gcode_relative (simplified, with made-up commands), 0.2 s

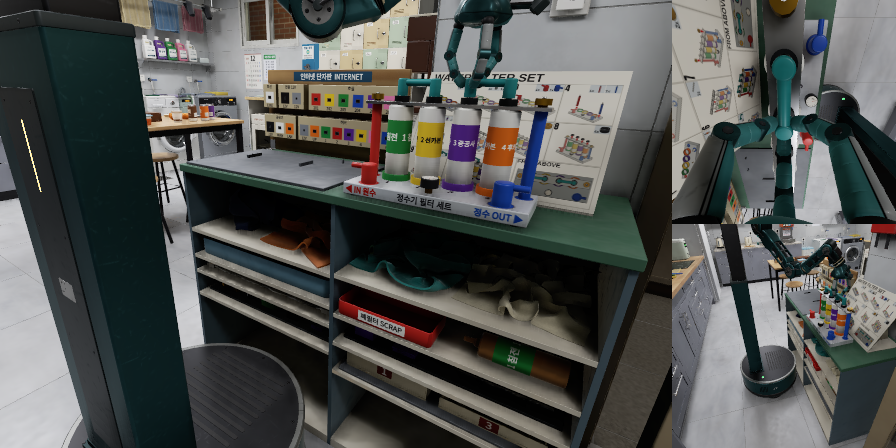R 400 -435 1002, 0 3 -100, -87 50 1, 17, tips 0 -17 152, 15 9 153, -14 8 153. Base. Camera -370 -635 983, 79 51 -35, 55 -83 2

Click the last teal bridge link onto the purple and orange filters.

G91 G1 X0.0 Y-0.1 Z1.7 A0.0 B0.0 C0.0 S20.4
M100 (thumb) 0.0 -2.1 0.3
M100 (index) 1.7 1.7 0.4
M100 (middle) -1.8 1.8 0.5
